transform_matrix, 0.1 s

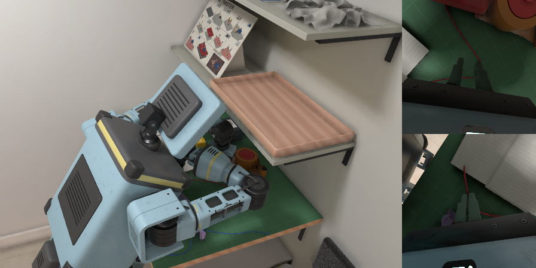R 230 85 870, -30 31 -90, 72 70 0, 2. L 511 54 889, 19 9 -98, 57 -82 3, 24. Base. Camera -210 -863 1861, 44 69 -58, 86 -50 7
right matrix: -0.628 0.719 -0.298 0.230 0.648 0.695 0.310 0.085 0.430 0.002 -0.903 0.870; gripper: 0.002
left matrix: 0.803 0.566 0.188 0.511 0.559 -0.824 0.093 0.054 0.207 0.031 -0.978 0.889; gripper: 0.024
base: 0.000 0.000 0.000

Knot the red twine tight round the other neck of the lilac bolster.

right matrix: -0.628 0.719 -0.298 0.229 0.648 0.695 0.311 0.085 0.430 0.003 -0.903 0.870; gripper: 0.000
left matrix: 0.564 0.820 0.098 0.524 0.812 -0.572 0.113 0.033 0.148 0.016 -0.989 0.880
